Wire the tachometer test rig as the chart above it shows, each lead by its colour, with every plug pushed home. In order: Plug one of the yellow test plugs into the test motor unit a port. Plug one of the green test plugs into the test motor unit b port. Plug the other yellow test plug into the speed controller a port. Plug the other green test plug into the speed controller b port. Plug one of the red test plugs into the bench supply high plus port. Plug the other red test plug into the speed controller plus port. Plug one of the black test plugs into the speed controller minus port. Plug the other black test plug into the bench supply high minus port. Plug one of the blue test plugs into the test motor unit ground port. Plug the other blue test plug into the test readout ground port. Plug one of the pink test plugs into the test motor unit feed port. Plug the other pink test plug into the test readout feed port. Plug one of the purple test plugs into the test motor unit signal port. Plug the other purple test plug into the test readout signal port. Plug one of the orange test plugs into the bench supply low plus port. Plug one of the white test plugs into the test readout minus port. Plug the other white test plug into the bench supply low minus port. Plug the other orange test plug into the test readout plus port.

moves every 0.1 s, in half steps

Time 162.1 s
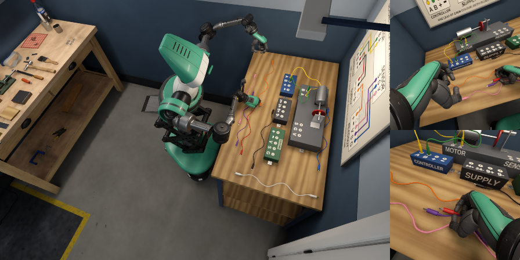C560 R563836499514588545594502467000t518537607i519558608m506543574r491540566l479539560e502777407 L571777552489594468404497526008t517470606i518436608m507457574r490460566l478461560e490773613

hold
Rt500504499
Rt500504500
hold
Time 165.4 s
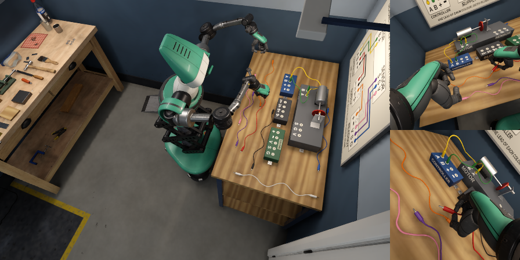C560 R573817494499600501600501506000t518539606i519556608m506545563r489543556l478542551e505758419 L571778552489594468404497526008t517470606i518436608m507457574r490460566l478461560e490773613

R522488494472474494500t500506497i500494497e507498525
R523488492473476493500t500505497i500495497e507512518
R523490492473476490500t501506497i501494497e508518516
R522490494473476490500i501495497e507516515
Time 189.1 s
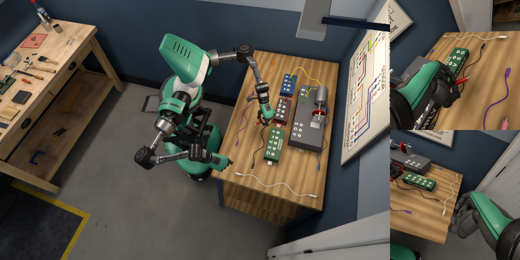C560 R502778367513594532590502457009t518530606i518564608m507543574r490540566l478539559e401775373 L565807440483598491449499586000t518463606i519446607m507455563r490457556l478458551e547771548

L538454563516508472500t501492496i501507496
L539472565517508470500t501491495i501508496
L539488568515508469500t500494497i500505498m500500499
L542494568515508469500r500499500e489488546
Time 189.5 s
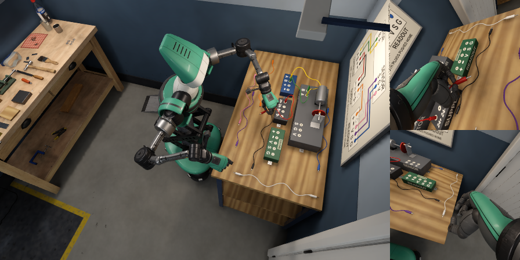C560 R502778367513594532590502457009t518530606i518564608m507543574r490540566l478539559e401775373 L574800454504600502454500589000t517463606i519446607m507455563r489457556l478458551e546766557

L543500571515508469500t501495497i501504498e486488549
L541500569515508466500e485492548
L541502569515508466500e483500550
L542498568514508468500e480502555
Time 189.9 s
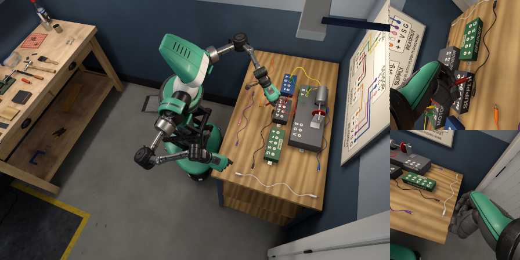C560 R502778367513594532590502457009t518530606i518564608m507543574r490540566l478539559e401774373 L584800469528595512459501591000t517463606i519446607m507455562r490457556l478458551e542765567

L542500568512508467500e477504555
L541500569512508467500
L541500569512508467500
L541500569512508467500
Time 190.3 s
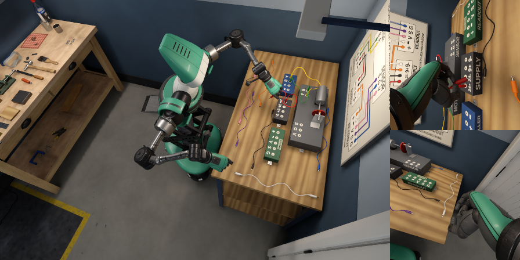C560 R502778367513594532590502457009t518530606i518564608m507543574r490540566l478539559e401774373 L593800484551584518465502594000t517463606i519446607m507455562r490457556l478458551e537766579

L542500568510508465500
L542500568510508465500
L541502569509508467500
L541502569508508466500
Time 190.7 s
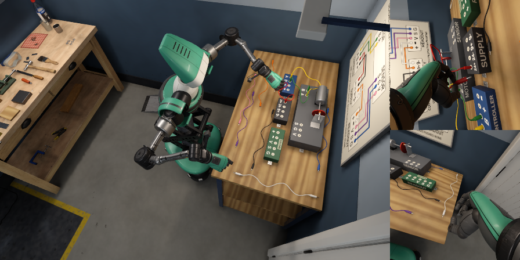C560 R502778367513594532590502457009t518530606i518564608m507543574r490540566l478539559e401774373 L603799499571567520471502596000t517463606i519446607m507455562r490457556l478458551e530770590

L541504569508506466500
L542508568506506465500
L542514568506506465500
L543516563508506466500
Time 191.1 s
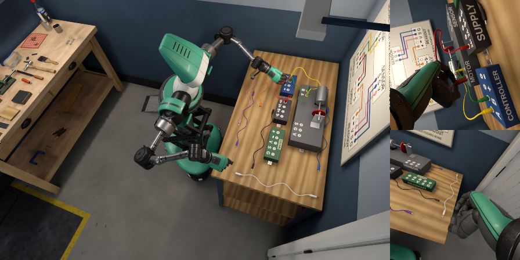C560 R502778367513594532590502457009t518530606i518564608m507543574r490540566l478539559e401774373 L611800512585549520475504597000t517463606i519446607m507455562r490457556l478458551e521774598

L545516550506506472500
L545518533503504480500
L546518511502502487500
L546516494502502494500e529498477
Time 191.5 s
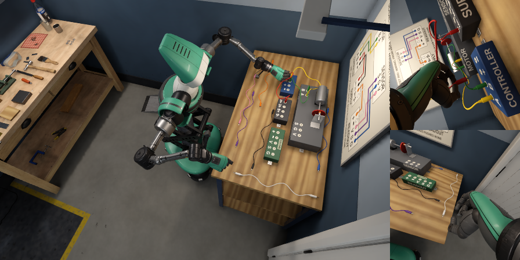C560 R502778367513594532590502457009t518530606i518564608m507543574r490540566l478539559e401774373 L622803521593531518479505598000t517463606i519446607m507455562r490457556l478458551e519776600

L539510487e530496475
L530504490e521502481
L515504493
hold
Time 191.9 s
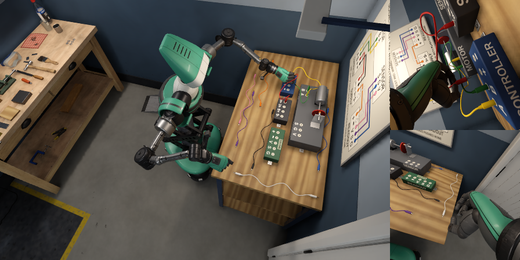C560 R502777366513594532590502457009t518530606i518564608m507543574r490540566l478539559e401774373 L629805519594530518480504598000t517463606i519446607m507455562r490457556l478458551e524776596

hold
hold
hold
hold
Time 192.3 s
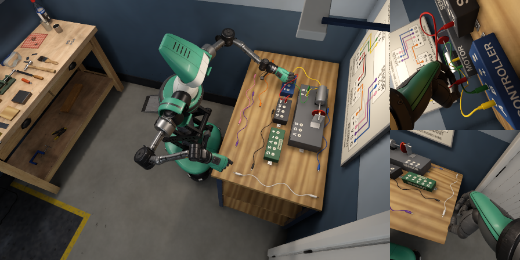C560 R502778367513594532590502457009t518530606i518564608m507543574r490540566l478539559e401774373 L629805519594530518480504598000t517463606i519446607m507455562r490457556l478458551e524776596

hold
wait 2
L500504500
L501508498497500500500
L501512498
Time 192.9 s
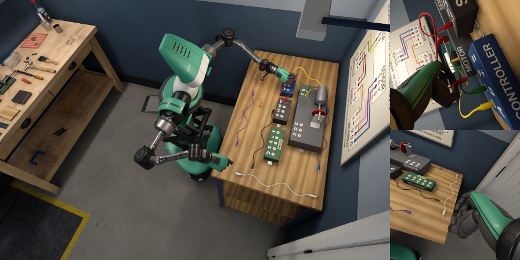C560 R502778367513594532590502457009t518530606i518564608m507543574r490540566l478539559e401774373 L629806519594531517480505598000t517463606i519446607m507455562r490457556l478458551e524777596

L501514498
L501512498
L500510500497500500500
L500506500
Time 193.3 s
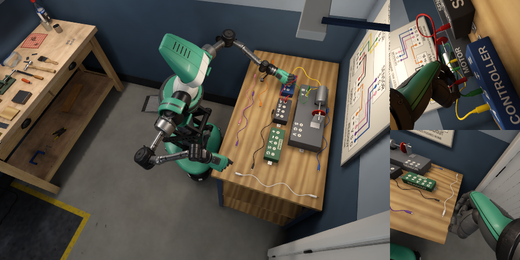C560 R502778367513594532590502457009t518530606i518564608m507543574r490540566l478539559e401774373 L629809519593531517480507598000t517463606i519446607m507455562r490457556l478458551e524778595

L500502500500500500500
L500500500
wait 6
L499502502
L499504502
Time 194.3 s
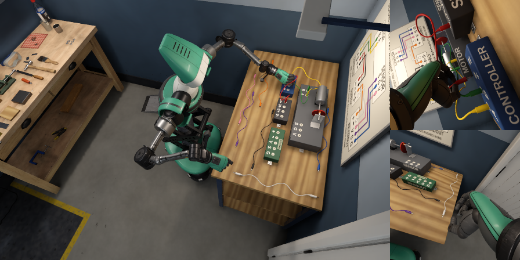C560 R502778367513594532590502457009t518530606i518564608m507543574r490540566l478539559e401774373 L629809519594531517480506598000t517463606i519446607m507455562r490457556l478458551e524778595

L499506502
L498504499
L498506499
L498506499
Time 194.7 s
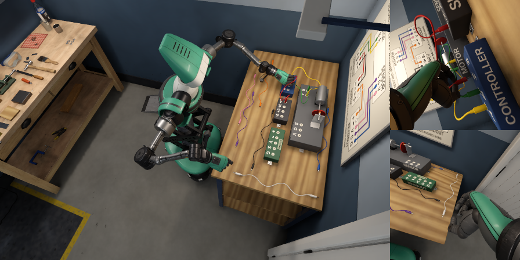C560 R502778367513594532590502457009t518530606i518564608m507543574r490540566l478539559e401774373 L629811519594531517480506598000t517463606i519446607m507455562r490457556l478458551e524779595

L497508500
L497508500
L499506502
hold
